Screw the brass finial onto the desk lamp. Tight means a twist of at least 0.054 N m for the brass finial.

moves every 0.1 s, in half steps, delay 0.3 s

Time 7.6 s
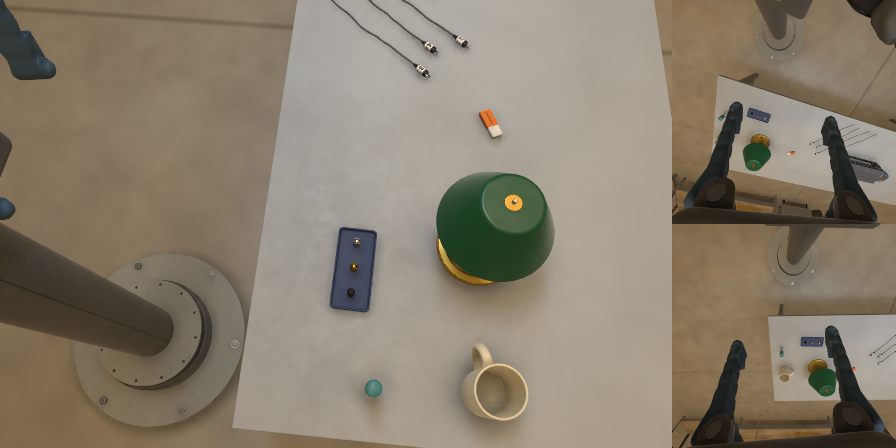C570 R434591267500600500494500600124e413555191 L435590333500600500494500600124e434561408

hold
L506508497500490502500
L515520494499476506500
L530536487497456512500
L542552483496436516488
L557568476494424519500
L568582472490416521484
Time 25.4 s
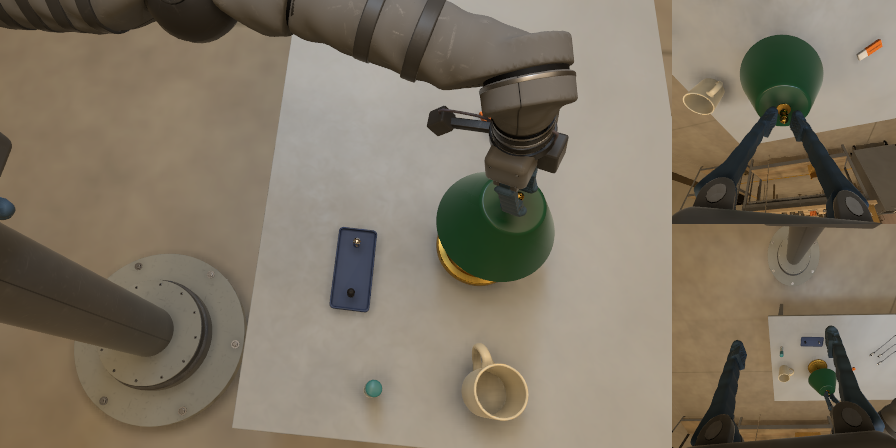C570 R434591267500600500494500600124e413555191 L562661316528596494549491587021e464598347

L500502500533616492500
L500502500537630490500
L500502500539638490500
L500502500541640491496
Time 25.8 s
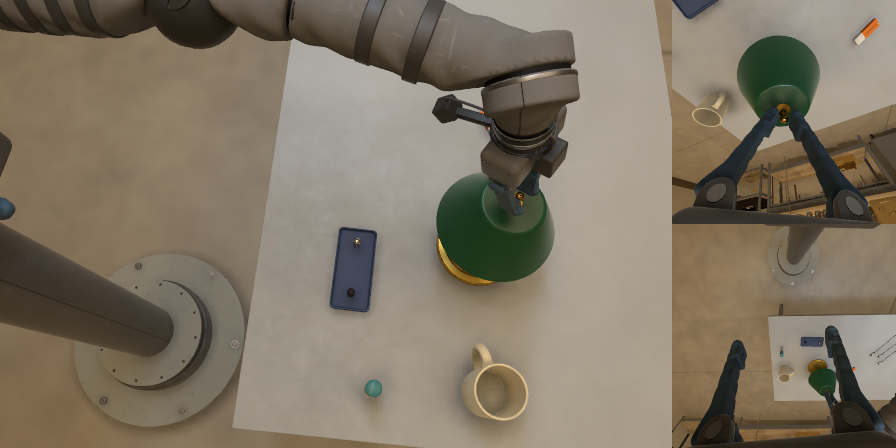C570 R434591267500600500494500600124e413555191 L562661316528596494568485572014e464599345

L500502500541640491500
L500500500542640489500
L500500500542640489500
L500500500542640489500
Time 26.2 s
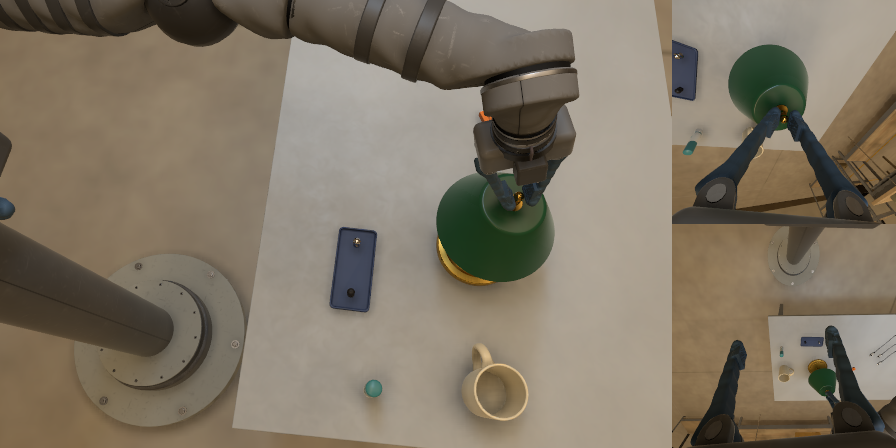C570 R434591267500600500494500600124e413555191 L562661316528596493596472501013e464599346

L500500500541640491500
L500500500541640491500
L502500500541640491500
L502500500542640489500
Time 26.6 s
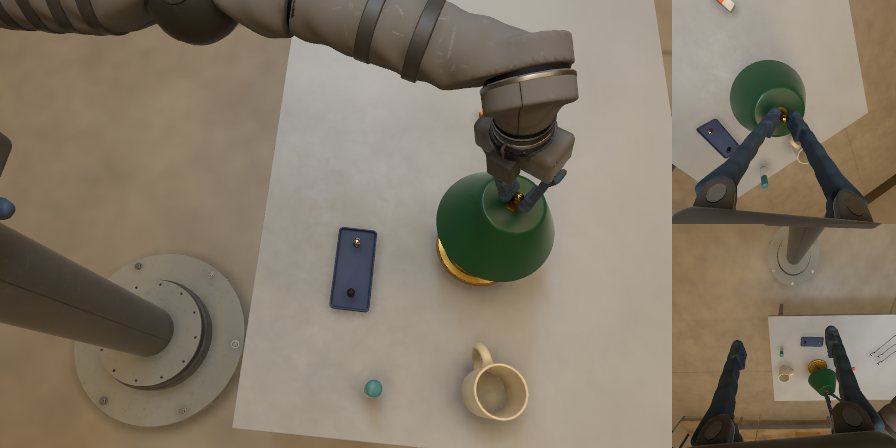C570 R434591267500600500494500600124e413555191 L562661316528596494564476427013e464599347

L502500500542640489500
L502500500541640491500
L500500500541640491500
L500500500541640491500
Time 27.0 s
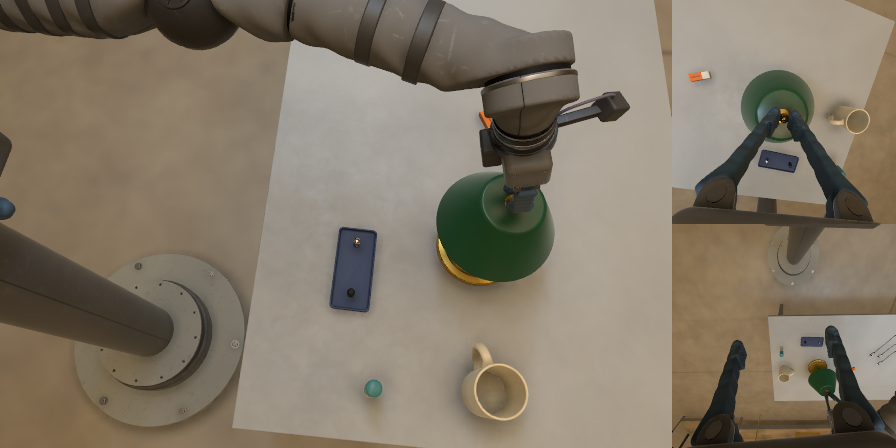C570 R434591267500600500494500600124e413555191 L562661316528596494490497401013e464599346

L500500500539640490500
L500500500541640491500
L500500500539638490500
L500500500535622490500
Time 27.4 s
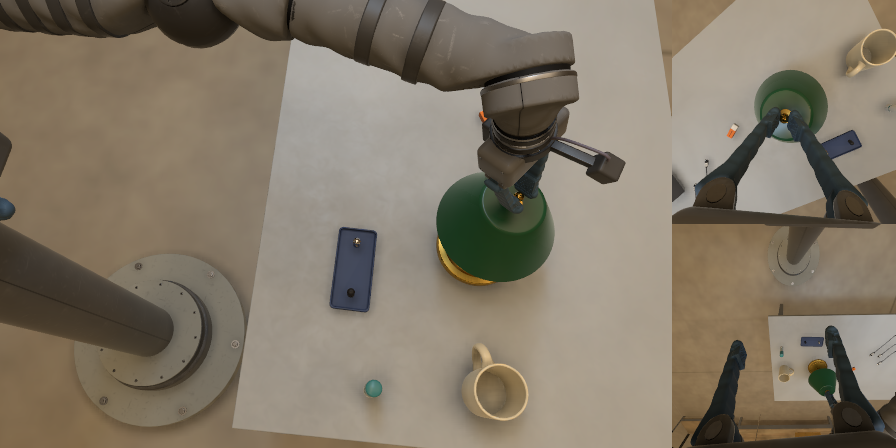C570 R434591267500600500494500600124e413555191 L562661316528596494422519440013e464599346

L500500500527596493510
L500500500512538497508
L500500500494478501500
L500500500477422505500
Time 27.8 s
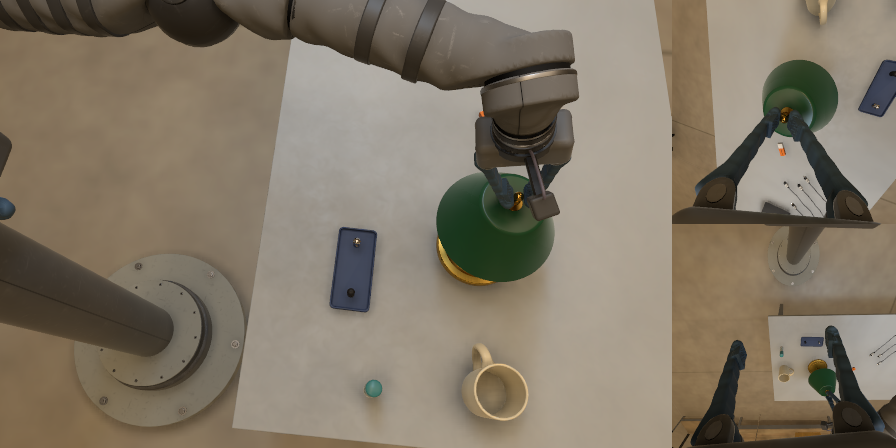C570 R434591267500600500494500600124e413555191 L562661316528596493404528507013e464599347

L500500500467388508500
L500500500463370510500
L500500498461364510500
L500500498459362509500
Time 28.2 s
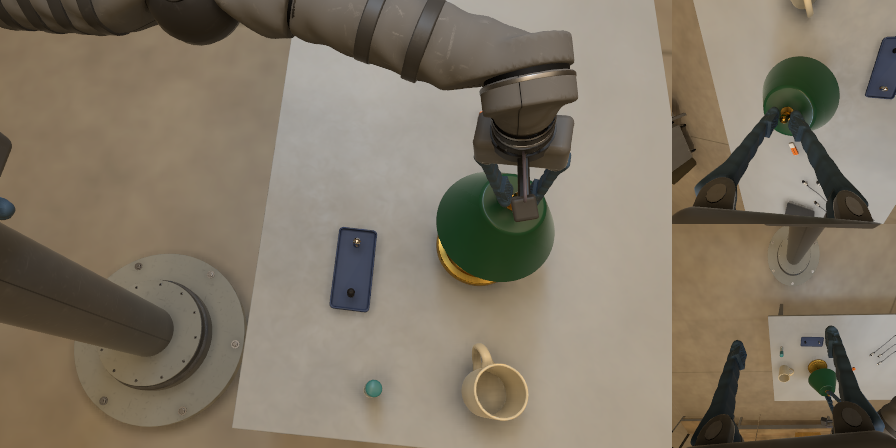C570 R434591267500600500494500600124e413555191 L562661316528596494406529519021e464599347

L502500500459360509500
L502500500459360509500
L500500500459360509500
L500500500459360509500
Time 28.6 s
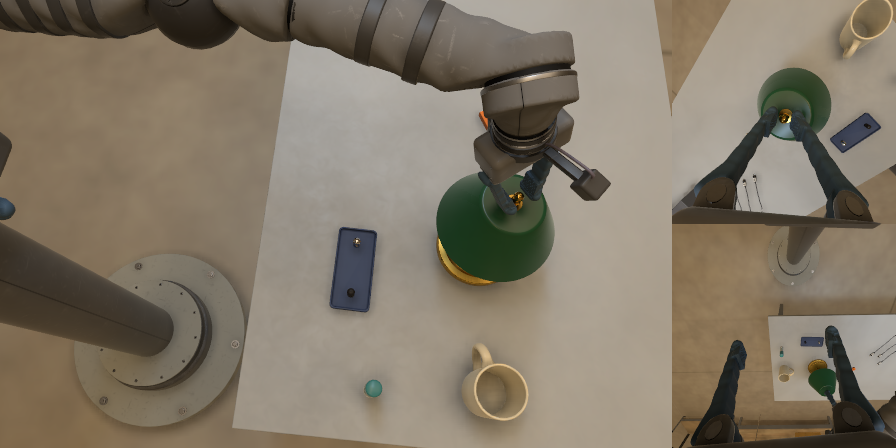C570 R434591267500600500494500600124e413555191 L562661316528596494419520444021e464599346

L500498502459360509500
L500500500458360511500
L500500500458360511500
L500502500458360511500e499496492
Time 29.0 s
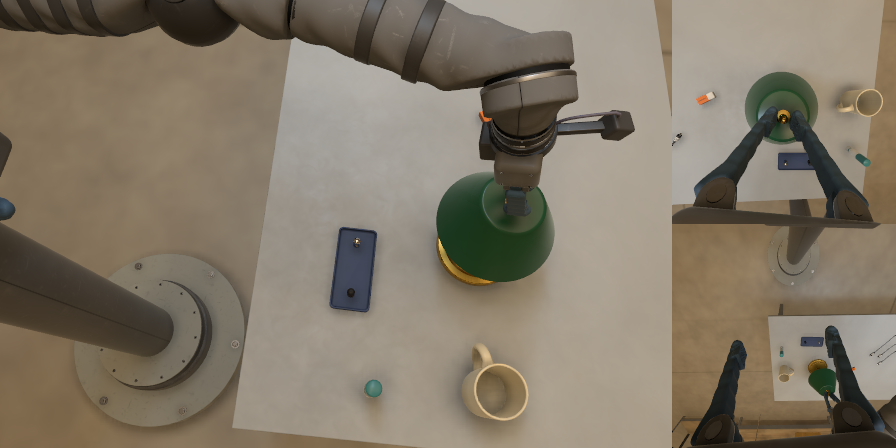C570 R434591267500600500494500600124e413555191 L562661316528596493485498401021e464599347

L500500500461360510500
L500498500461360510500
L500500500459360509500
L500500500459360509500
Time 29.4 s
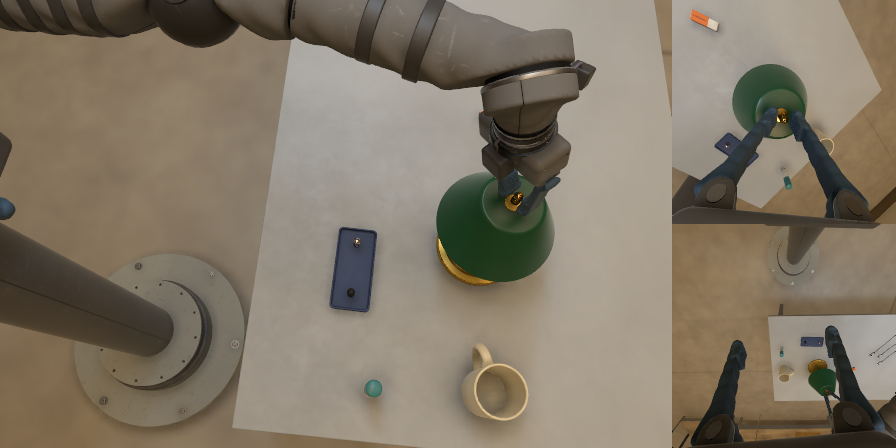C570 R434591267500600500494500600124e413555191 L562661316528596493552479417021e464599346

L500500500459360509500
L498500500458360511500
L498500500458362511500
L500500502465378510500
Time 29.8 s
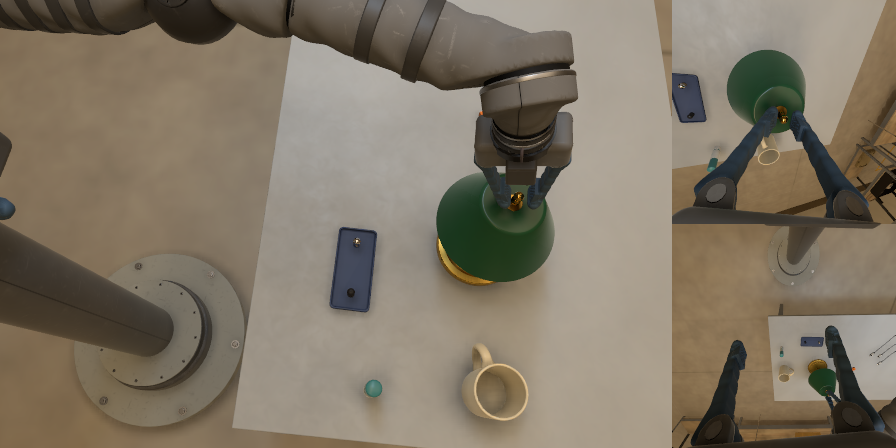C570 R434591267500600500494500600124e413555191 L562661316529596494596471495021e464598346

L500500500471400507500
L500502500481436504500
hold
hold
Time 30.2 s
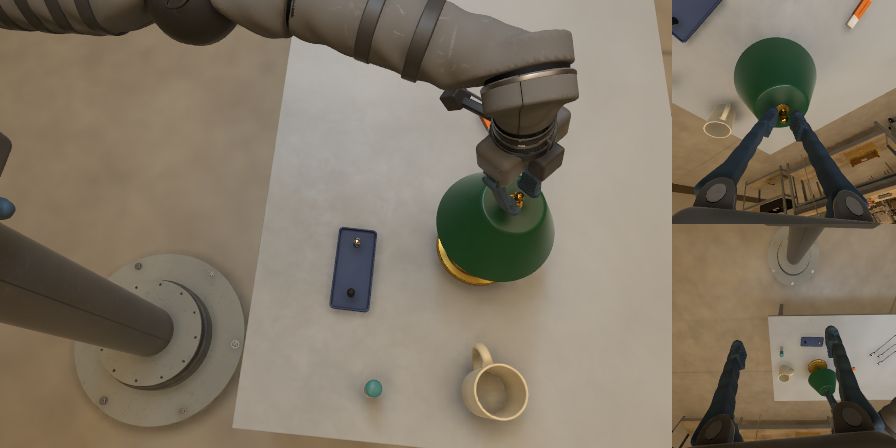C570 R434591267500600500494500600124e413555191 L562661316528596493570484569021e464599346

hold
hold
hold
L500498500508526499489
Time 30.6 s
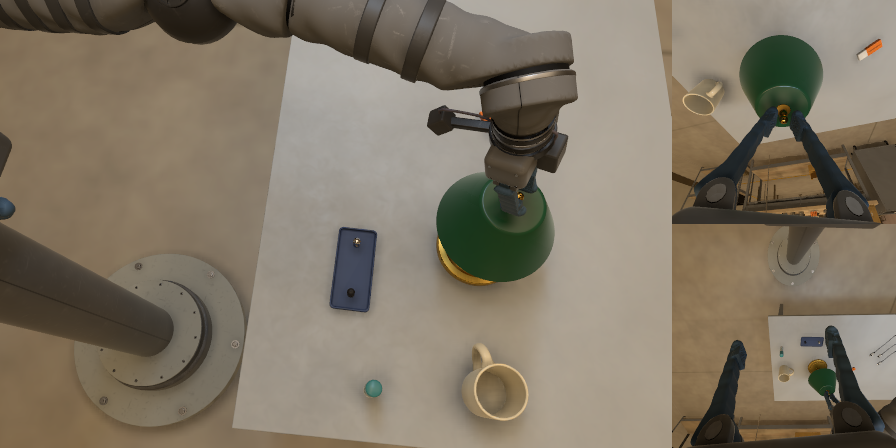C570 R434591267500600500494500600124e413555191 L562661316528596494549491587021e464598346

L500498500517554496500
L500500498527590493500
L500500500533616492500
L500500500537630492500
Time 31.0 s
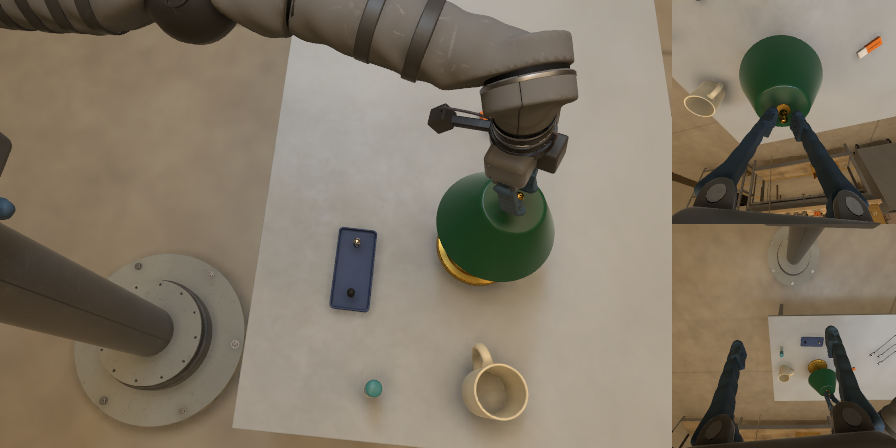C570 R434591267500600500494500600124e413555191 L562661316528596494554490583021e464598346

L500500500541636491500
L500500500542640489496
L500500500542640489500
L500500500541640491500
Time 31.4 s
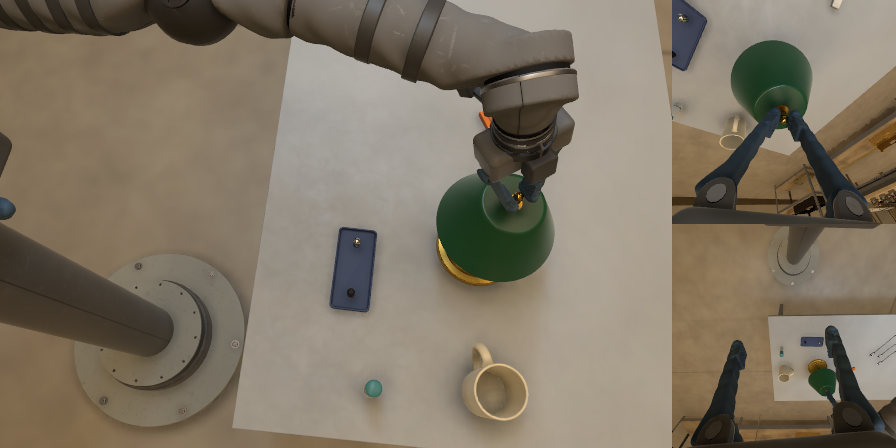C570 R434591267500600500494500600124e413555191 L562661316528596493592476532013e464599346

L500498500541640491500
L500498500541640491500
L500498500541640491500
L500498500541640491500
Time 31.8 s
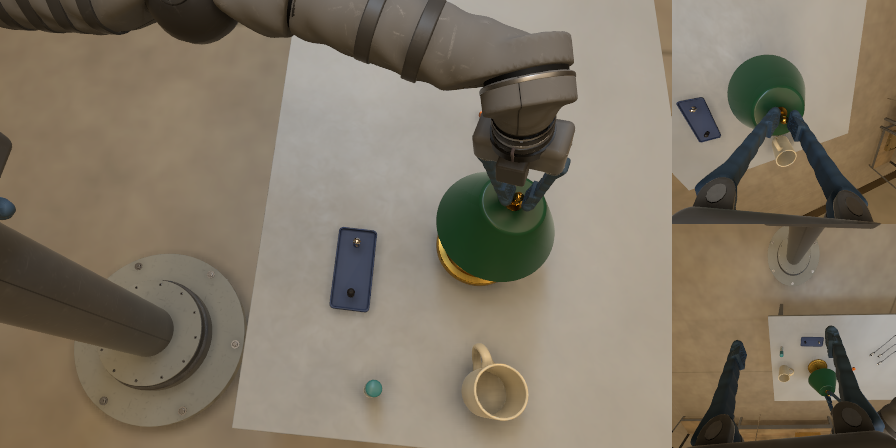C570 R434591267500600500494500600124e413555191 L562661316528596494583472451013e464598347

L500498500542640489500
L500498500542640489500
L500498500542640489500
L500498500541640491500
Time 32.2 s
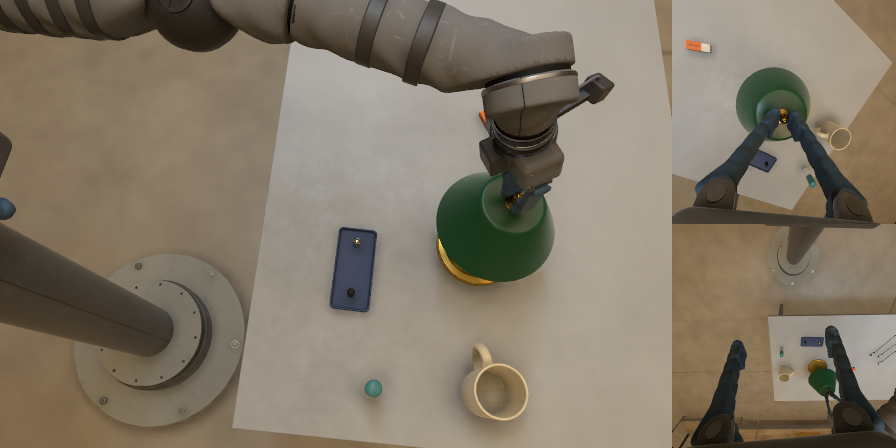C570 R434591267500600500494500600124e413555191 L562661316528596494530485406013e464600345

L500500500541640491500
L500500500541640491500
L500500500541640491500
L500500500541640491500
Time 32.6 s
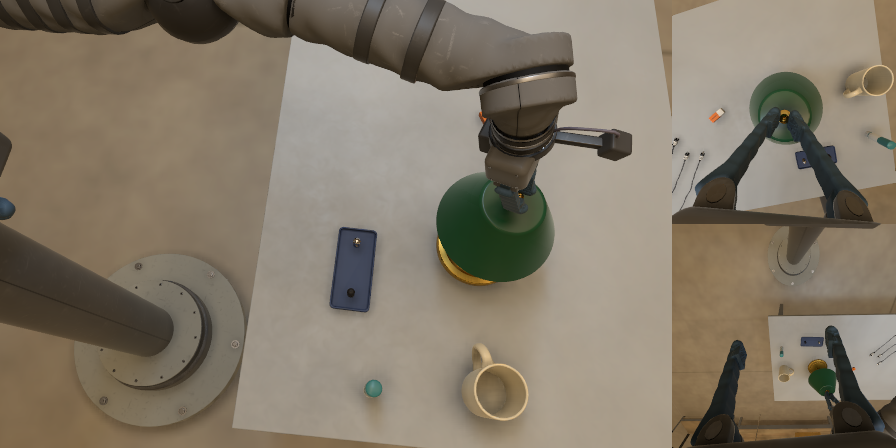C570 R434591267500600500494500600124e413555191 L562661316528596494444511418013e464599347

L500500500541638491500
L500500500535622492500
L500500500529596493510
L500500500510538497508
